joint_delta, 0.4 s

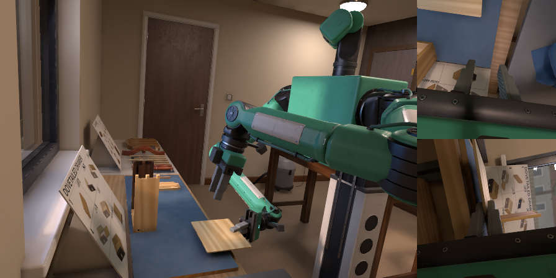R joints 42 23 -120 104 -64 -87 23, 411 9 33, 92 38 0, 0 0 100, 5. L joints 78 42 -82 117 -109 86 -110, 547 142 241, 23 -7 -97, 7 100 -6, 36. Torso joints 703. Base. Camera 805 760 506, -33 -92 -19, -94 32 9

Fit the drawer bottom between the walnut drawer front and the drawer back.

R522537530571461509675495 L543369555346707600635500 T501 B500500500
